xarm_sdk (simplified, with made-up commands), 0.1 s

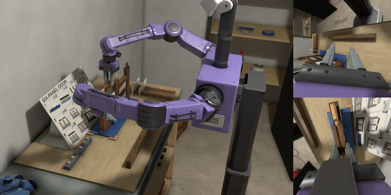R 602 -33 1123, 0 7 -100, 100 0 0, 21. L 459 240 1122, -40 -59 -70, 12 73 -68, 40. Base. Camera -21 1411 1924, 24 -84 -49, -96 -29 3
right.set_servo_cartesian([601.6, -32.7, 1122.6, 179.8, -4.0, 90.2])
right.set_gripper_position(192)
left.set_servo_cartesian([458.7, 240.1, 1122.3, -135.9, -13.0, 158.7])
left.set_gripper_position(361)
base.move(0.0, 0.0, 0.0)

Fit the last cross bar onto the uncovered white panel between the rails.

right.set_servo_cartesian([601.5, -32.7, 1111.7, 179.8, -2.1, 90.2])
right.set_gripper_position(3)
left.set_servo_cartesian([458.9, 239.8, 1122.4, -136.0, -13.0, 158.8])
